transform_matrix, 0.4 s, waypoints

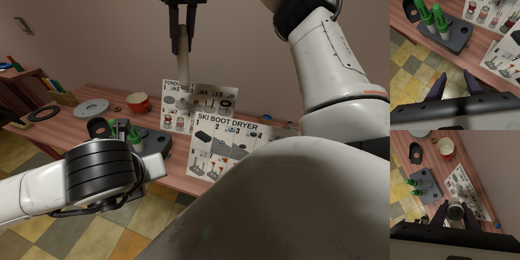R 542 -364 427, 21 -3 -98, -8 -100 1, 41. L 359 -63 172, 39 -15 -91, -35 -94 0, 54. Base. Head -42 45. Camera 130 -55 548, 52 -47 -71, -67 -74 0
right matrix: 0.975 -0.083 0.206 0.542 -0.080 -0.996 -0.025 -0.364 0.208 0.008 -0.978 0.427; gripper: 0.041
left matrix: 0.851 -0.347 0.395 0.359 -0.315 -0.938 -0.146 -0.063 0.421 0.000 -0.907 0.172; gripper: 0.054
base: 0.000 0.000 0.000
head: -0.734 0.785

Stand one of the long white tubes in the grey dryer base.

right matrix: 0.971 -0.114 0.211 0.548 -0.112 -0.993 -0.023 -0.269 0.212 -0.002 -0.977 0.406; gripper: 0.027
left matrix: 0.851 -0.347 0.394 0.359 -0.315 -0.938 -0.146 -0.063 0.420 0.000 -0.907 0.172
head: -0.733 0.785
